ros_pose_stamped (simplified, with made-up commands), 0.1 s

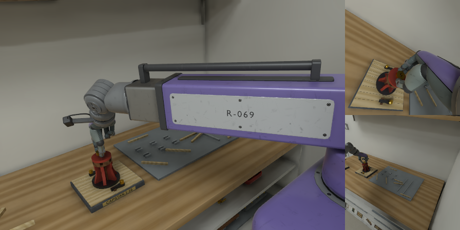R 650 236 132, 2 3 -100, 97 -23 1, 19, tips 15 30 121, 23 65 123, 7 64 122, -8 28 63, -17 31 56. Base. Camera -27 439 498, 76 -54 -37, -60 -79 -7
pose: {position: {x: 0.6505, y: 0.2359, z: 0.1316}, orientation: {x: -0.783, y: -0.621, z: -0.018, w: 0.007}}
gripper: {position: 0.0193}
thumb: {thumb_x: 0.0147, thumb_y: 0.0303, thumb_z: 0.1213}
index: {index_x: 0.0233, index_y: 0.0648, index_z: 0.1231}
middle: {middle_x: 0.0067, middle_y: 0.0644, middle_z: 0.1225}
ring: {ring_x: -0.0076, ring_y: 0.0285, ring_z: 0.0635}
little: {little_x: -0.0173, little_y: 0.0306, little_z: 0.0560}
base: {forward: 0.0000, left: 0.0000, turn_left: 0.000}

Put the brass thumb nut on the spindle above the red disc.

pose: {position: {x: 0.6511, y: 0.2356, z: 0.1317}, orientation: {x: -0.921, y: -0.390, z: -0.018, w: -0.005}}
gripper: {position: 0.0043}
thumb: {thumb_x: 0.0168, thumb_y: 0.0455, thumb_z: 0.1162}
index: {index_x: 0.0214, index_y: 0.0525, index_z: 0.1200}
middle: {middle_x: 0.0062, middle_y: 0.0562, middle_z: 0.1194}
ring: {ring_x: -0.0077, ring_y: 0.0285, ring_z: 0.0624}
little: {little_x: -0.0169, little_y: 0.0306, little_z: 0.0564}
base: {forward: 0.0000, left: -0.0001, turn_left: 0.000}
